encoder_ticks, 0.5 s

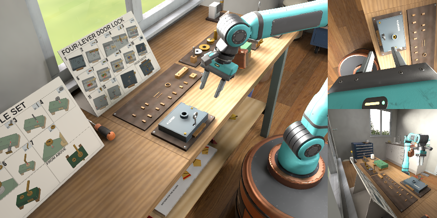R joints -61 -19 110 0 71 141, 283 408 1039, 14 27 -95, 97 16 19, 50. Camera -285 1117 1737, 57 -50 -65, -69 -72 -5
1350,1829,3302,2051,2858,3648,50

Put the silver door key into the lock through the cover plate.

1350,1824,3305,2050,2856,3648,50
